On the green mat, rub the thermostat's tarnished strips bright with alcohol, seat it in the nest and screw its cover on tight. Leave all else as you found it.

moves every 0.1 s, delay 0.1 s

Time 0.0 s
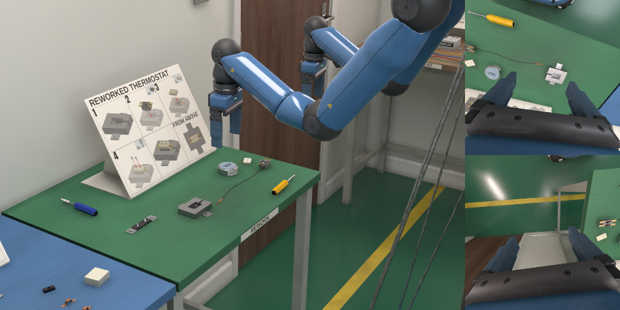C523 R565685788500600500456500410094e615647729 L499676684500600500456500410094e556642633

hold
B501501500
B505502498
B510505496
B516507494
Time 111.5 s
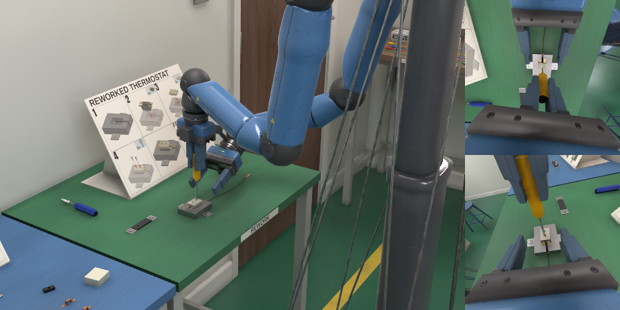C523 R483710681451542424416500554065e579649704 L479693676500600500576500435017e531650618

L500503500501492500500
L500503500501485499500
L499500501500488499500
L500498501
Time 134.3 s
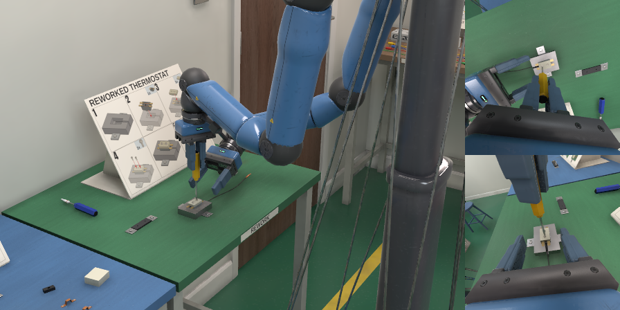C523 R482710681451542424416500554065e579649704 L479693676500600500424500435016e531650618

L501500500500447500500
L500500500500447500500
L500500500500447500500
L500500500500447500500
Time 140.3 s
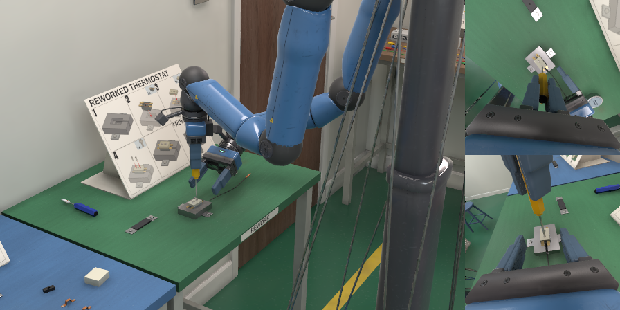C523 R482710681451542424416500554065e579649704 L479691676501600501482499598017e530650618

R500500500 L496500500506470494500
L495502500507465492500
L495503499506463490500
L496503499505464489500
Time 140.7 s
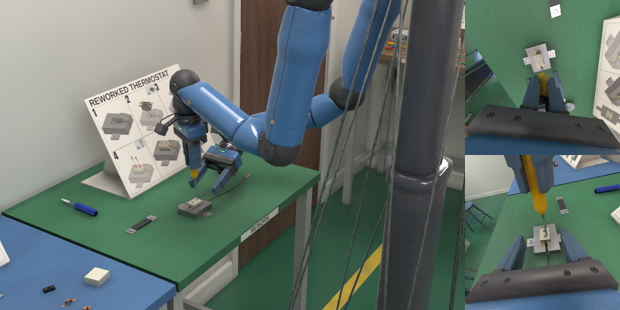C523 R482710681451542424416500554065e579649704 L477692676508599512442495581017e530651617

R500498500500500500476 L496502499504464488500
R497492502503500498500 L496502500503464487500
R493484503506500496500 L495502500503464486500
R489473504510500493500 L495501499502465484500
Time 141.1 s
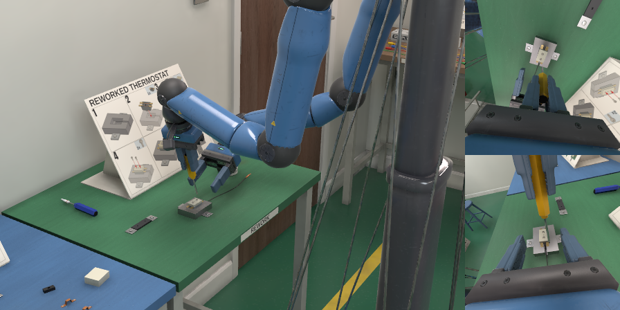C523 R481706682452547426416500554051e580649703 L475693676517595527406508532017e529651615

R486466505513500491500 L495501499501465483500
R487470505511500493500 L495502499500466482500
R491479504507500495500 L496502499500467481500
R496489502504500497500 L496502500499467480500
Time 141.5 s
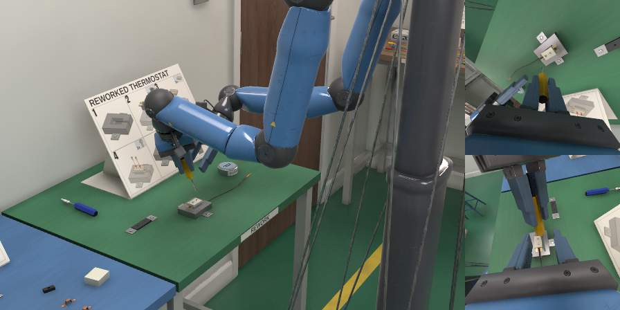C523 R476694684458563435416500554041e578649703 L473694676526588539408535482017e527650614

R498496501 L496501500498468479500
L496501499497469478500
L496501499497471478500
L496501500497478481500
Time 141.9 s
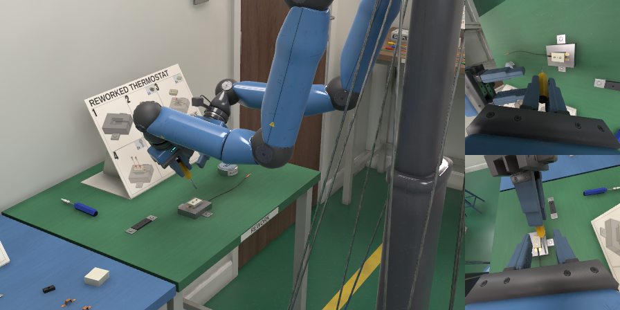C523 R475693684459564436416500554041e577649703 L471695675532580551442559444017e525650614

L497500500498485487500
L499500499499492494500
hold
hold
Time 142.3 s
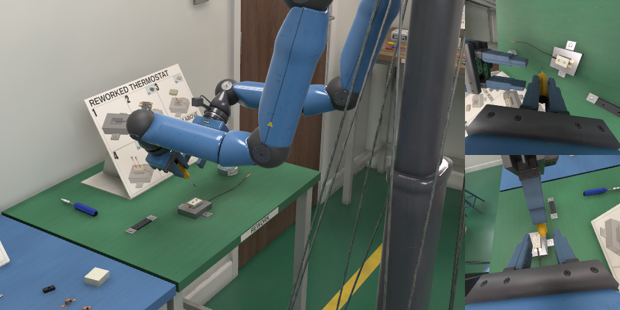C523 R475693684459564436416500554041e577649703 L470695675535577554459564436017e524650614

L500500500500500500500
L500500500
hold
R497504496
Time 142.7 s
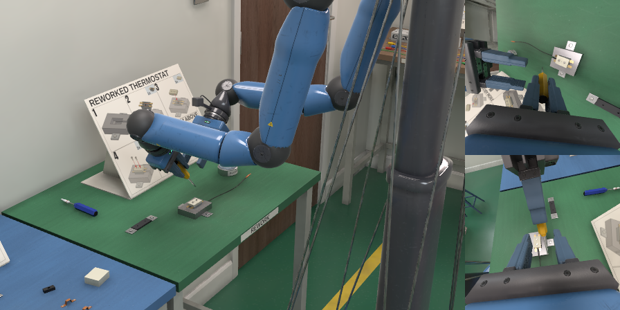C523 R475693684459564435416500554041e577649703 L470695675534577554459564436017e524650614

R495509491
R493512487
R491513485
R493510489
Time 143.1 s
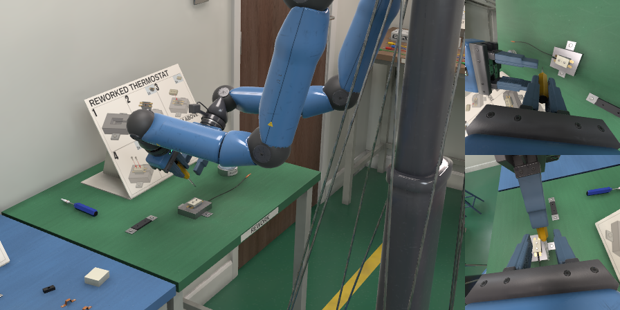C523 R472698679459564435416500554041e574648702 L470695675534577554459564436017e524650614

R496506494
R498503497
hold
hold
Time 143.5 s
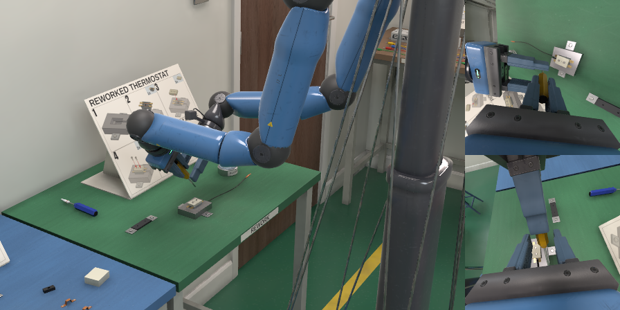C523 R471700677459564435416500554041e573648702 L470695675535577554459564436017e524650614

R501500500500500500460
R501500500500500500460
R500500500500500500460
R500500500500500500461
hold
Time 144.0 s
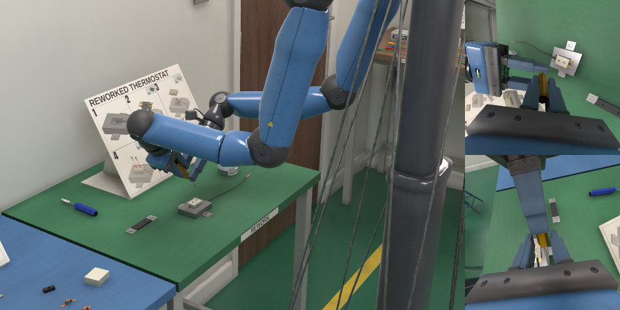C523 R471700677459564436416500554019e573648702 L470695675535577554459564436017e524650614

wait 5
L500500500500500500519
hold
hold
hold
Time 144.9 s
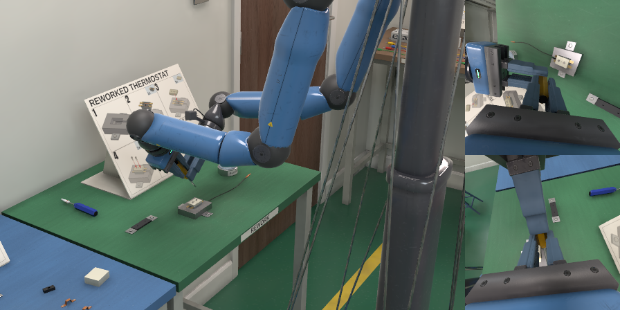C523 R471700677459564436416500554018e573648702 L470695675535577554459564436028e524650614

hold
R500499500
R505500503501500499500 L499495497
R514503507504500498500 L495488493
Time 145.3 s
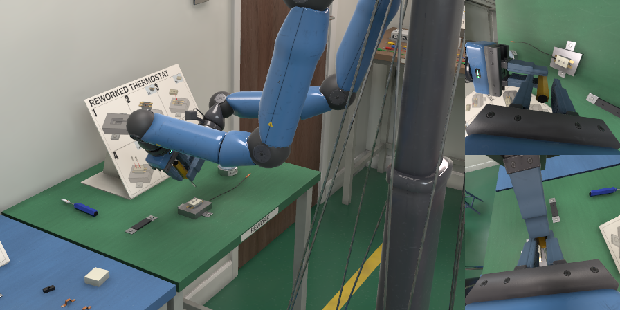C523 R472700677459565436416500554018e573648702 L470694675535577554459564436036e524650614

R527507513508500495500 L493484489
R540509519513499493500 L492482487
R548511523515499491500 L492481487
R551512525515499490500 L492481487
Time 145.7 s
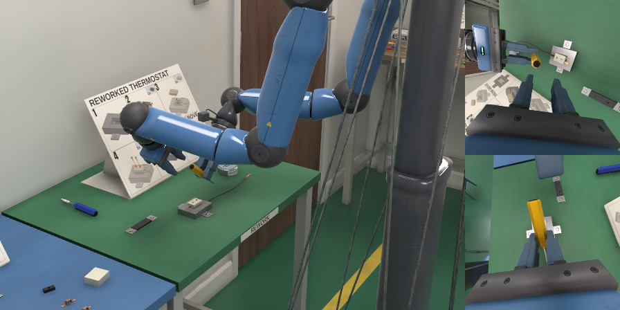C523 R487704685466579448415499553018e585651700 L466687669535577554459564436036e522649613

R551512525516499490500 L494486490
R550511525516499490500 L497494496
R550511526516499490500
R551511526516498490500
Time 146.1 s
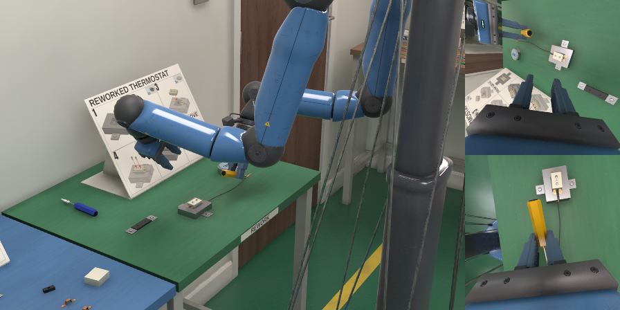C523 R510709697479593468415498552018e600652697 L464683667535577554459564436036e520649613

R551511525516498489500
R551511526515499489500
R548512525514499490500
R542515521513499492500 L500499500
